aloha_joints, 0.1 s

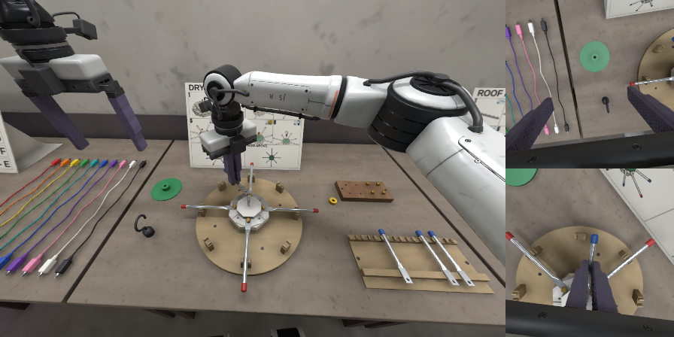R joints 98 4 -94 70 -81 90 -147, 498 21 864, 0 0 -100, 54 -84 0, 7. L joints 123 45 -105 83 -69 102 -150, 492 289 1008, 0 0 -100, -11 -99 0, 128. Torso joints 253. Base. Camera 152 -6 1227, 73 -6 -68, -8 -100 0
[2.141, 0.794, -1.825, 1.447, -1.198, 1.781, -2.614, 1.00, 1.715, 0.072, -1.638, 1.223, -1.412, 1.569, -2.569, 0.06, 0.253, 0.000, 0.000, 0.000]

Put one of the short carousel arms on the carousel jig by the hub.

[2.141, 0.793, -1.825, 1.446, -1.198, 1.781, -2.614, 1.00, 1.701, 0.015, -1.640, 1.172, -1.422, 1.562, -2.623, 0.00, 0.253, 0.000, 0.000, 0.000]
